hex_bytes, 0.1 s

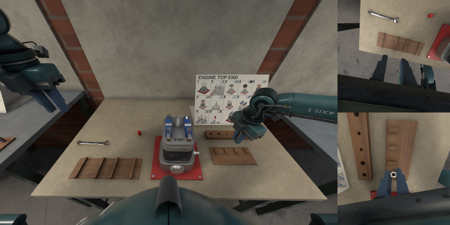R 296 409 291, 1 100 1, 28 1 -96, 12. L -332 210 261, 0 100 -1, 100 0 0, 29. Base. Head 0 41. Camera 527, 0 66 75, 100 0 0

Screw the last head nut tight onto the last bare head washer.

76E79E76D7F480A606FFF800800800800800800BD1800800800800800
